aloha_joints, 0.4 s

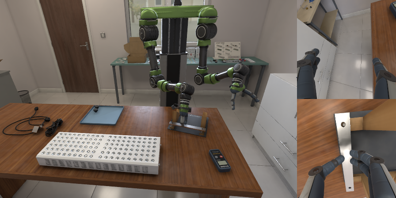R joints -32 11 93 -30 -80 -127, 526 1 59, -2 3 -100, -93 37 3, 12, tips 0 -13 143, 12 16 145, -12 15 146. L joints 34 -3 126 37 -106 48, 491 401 182, 64 27 -72, -3 -92 -38, 126, tips 0 75 145, 12 -74 147, -12 -74 147. Torso joints 606. Base. Camera 1424 -205 704, -89 -2 -45, -1 100 -3
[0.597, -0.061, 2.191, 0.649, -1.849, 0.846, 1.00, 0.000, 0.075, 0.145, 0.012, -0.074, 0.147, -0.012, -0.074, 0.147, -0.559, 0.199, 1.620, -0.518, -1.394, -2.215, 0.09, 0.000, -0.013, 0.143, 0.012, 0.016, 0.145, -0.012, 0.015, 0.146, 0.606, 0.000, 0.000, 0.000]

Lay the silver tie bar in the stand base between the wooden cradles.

[0.598, -0.061, 2.191, 0.650, -1.848, 0.846, 1.00, 0.000, 0.075, 0.145, 0.012, -0.074, 0.147, -0.012, -0.074, 0.147, -0.558, 0.194, 1.598, -0.509, -1.373, -2.201, 0.00, 0.000, 0.012, 0.128, 0.012, -0.004, 0.136, -0.012, -0.008, 0.135, 0.606, 0.000, 0.000, 0.000]
